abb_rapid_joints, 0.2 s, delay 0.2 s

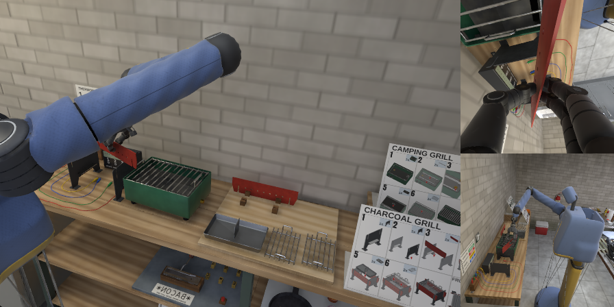R joints 111 27 -116 118 -40 7 12, 655 86 268, 2 45 -89, -99 15 6, 0, tips 0 -11 176, 15 8 178, -15 8 178. Torso joints 854. Base. Camera -261 -894 932, 80 37 -48, 44 -90 5
MoveAbsJ [110.8,27.3,-116.0,118.3,-40.3,7.1,11.9], vmax, fine, tool0;
g_MoveTo 0.0;
Set_thumb [0.0,-11.1,175.9];
Set_index [15.2,8.4,178.3];
Set_middle [-15.2,8.0,178.1];
Set_torso [854.2];
Set_base [0.0,0.0,0.0];

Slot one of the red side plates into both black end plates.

MoveAbsJ [108.9,18.0,-114.9,112.7,-38.4,13.1,2.2], vmax, fine, tool0;
Set_thumb [0.0,9.4,164.5];
Set_index [15.2,-9.3,170.0];
Set_middle [-15.2,-9.4,169.9];
Set_base [0.0,-0.1,0.0];
